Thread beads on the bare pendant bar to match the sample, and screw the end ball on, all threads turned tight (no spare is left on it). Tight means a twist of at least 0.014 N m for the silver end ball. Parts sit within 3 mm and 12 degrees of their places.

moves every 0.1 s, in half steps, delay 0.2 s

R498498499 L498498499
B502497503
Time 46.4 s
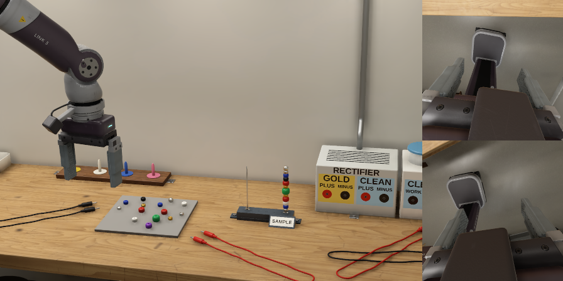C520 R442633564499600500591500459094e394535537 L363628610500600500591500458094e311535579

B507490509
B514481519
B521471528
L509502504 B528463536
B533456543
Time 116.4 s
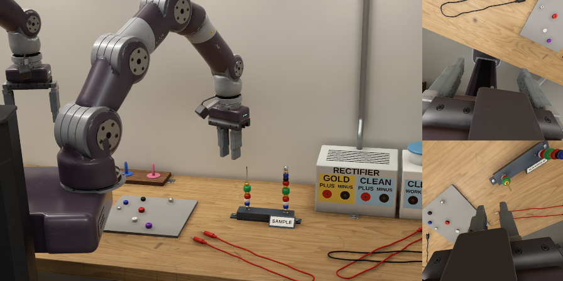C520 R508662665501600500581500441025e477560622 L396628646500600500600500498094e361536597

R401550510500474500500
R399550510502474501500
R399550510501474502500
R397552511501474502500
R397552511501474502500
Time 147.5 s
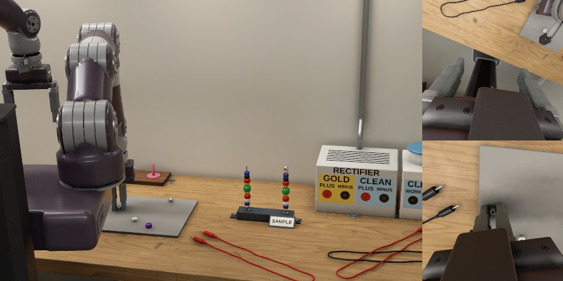C520 R436702676500600500600500504014e438582646 L396628647500600500600500498094e361537597

hold
hold
hold
R499482498
R503464497
R520440497
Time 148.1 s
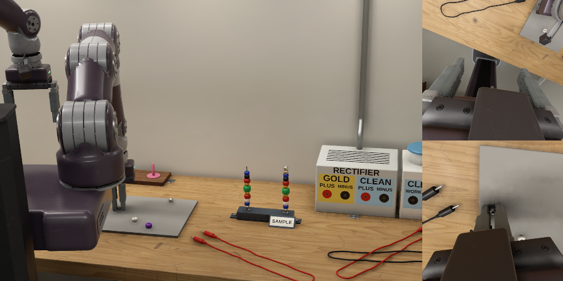C520 R436702676500600500600500504012e438582646 L396628647500600500600500498094e361537597

R539428492
R553438490500512500500
R563456487500524500500
R577462486499526498500
R591460484499526498500
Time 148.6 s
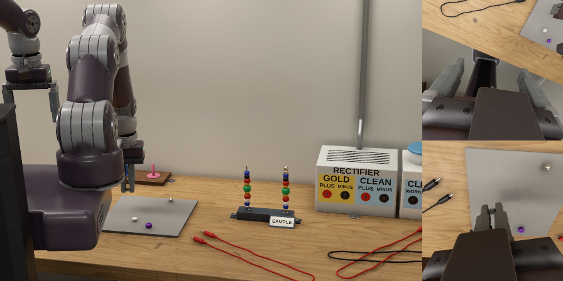C520 R445687675500600500600500498012e443570641 L396628646500600500600500498094e361537597

R599458484500526500500
R601458481500526500500
R601458481499526498500
R599458482499526498500
R599458482498526499500
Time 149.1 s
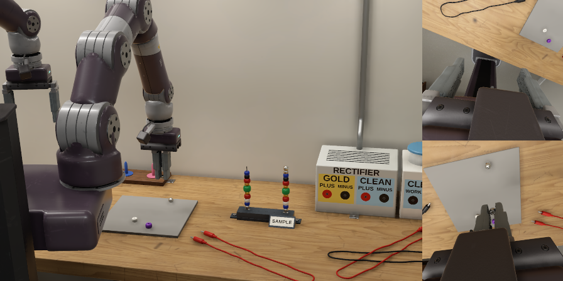C520 R470677671499600501597501474012e457563634 L396628647500600500600500498094e361537597

R597458482498526499500
R585464486499530498500
R573470485499532498500
R575474486499528498500
R585476484499522498500
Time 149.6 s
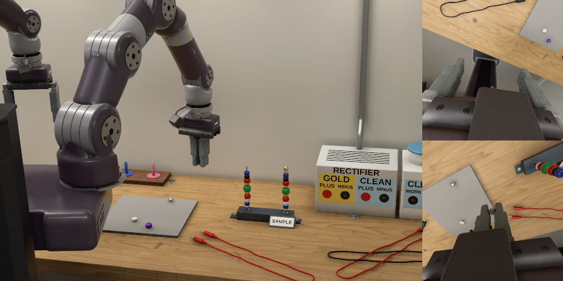C520 R494667667499600500587501451012e470559627 L396628647500600500600500498094e361537597

R593480483499520498500
R592486482499518498500
R573494485500512500500
R547498490502508499500
R522498496501504498500
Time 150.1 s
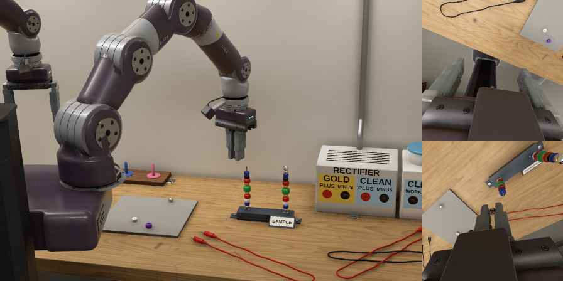C520 R517663663500600500576500435012e481562622 L396628647500600500600500498094e361537597

hold
hold
hold
R497510497
R497522497
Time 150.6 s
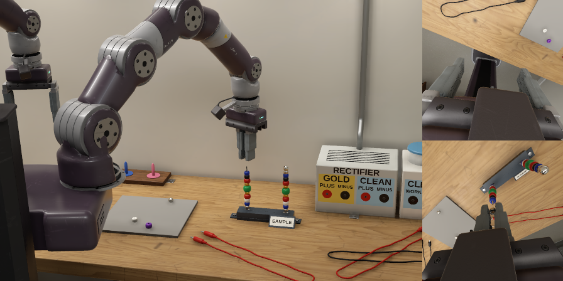C520 R521663663500600500574500433012e484564622 L396628647500600500600500498094e361537597

R497526497
R498522499
R498520499
R498518499
hold
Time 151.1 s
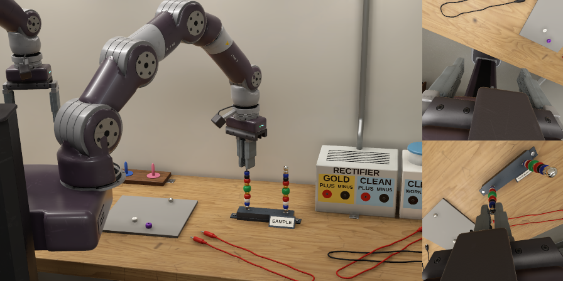C520 R521669663500600500574500433012e485566623 L396628647500600500600500498094e361537597

hold
hold
hold
R498498499500500500511
hold
hold
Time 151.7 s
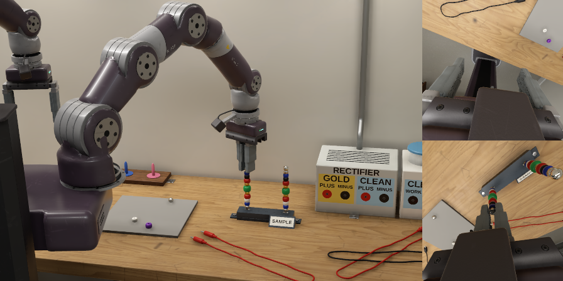C520 R521671663500600500574500433012e486568623 L396628647500600500600500498094e361537597

hold
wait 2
R499482496
R498466499
R486454504500494500500
R472452510500484500500
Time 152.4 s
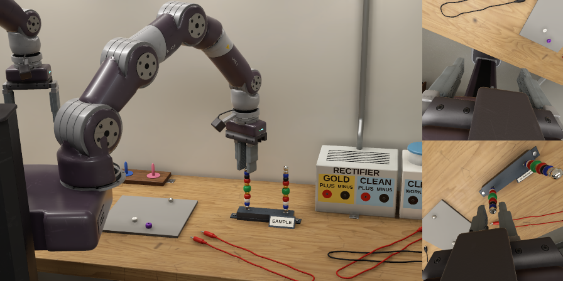C520 R521670663500600500574500433023e486567623 L396628647500600500600500498094e361537597

R459468515500474500500
R448488522500468500500
R436506525500464500500
R433514528500464500500
R446516523500464500500
